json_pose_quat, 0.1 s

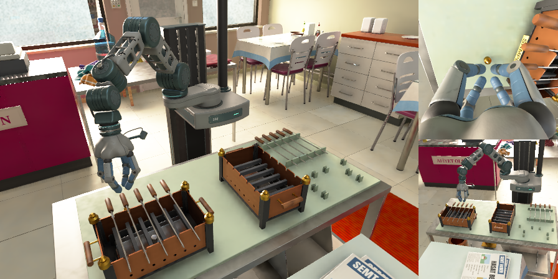R 442 -496 109, 25 -5 -97, 78 -58 23, 21, tips 0 -20 158, 20 0 157, 0 20 157, -19 0 157. Base. Camera 1155 -561 623, -78 40 -49, 48 88 -3
{"arm": {"position": [0.442, -0.496, 0.109], "rotation": [0.080, 0.883, 0.451, 0.100], "gripper": 0.021, "thumb": [0.000, -0.020, 0.158], "index": [0.020, 0.000, 0.157], "middle": [0.000, 0.020, 0.157], "ring": [-0.019, 0.000, 0.157]}, "base": [0.000, 0.000, 0.000]}

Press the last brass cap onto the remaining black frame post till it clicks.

{"arm": {"position": [0.442, -0.496, 0.108], "rotation": [0.080, 0.883, 0.452, 0.100], "index": [0.021, 0.000, 0.158], "middle": [0.000, 0.021, 0.157], "ring": [-0.020, 0.000, 0.158]}}
